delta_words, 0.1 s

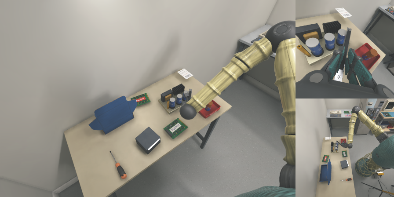R 201 825 616, 21 67 72, 96 0 -29, 13. Base. Camera 970, -7 77 63, 100 9 0

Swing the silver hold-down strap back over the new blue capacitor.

R up 3 tipnear 1 close 13 B500500500
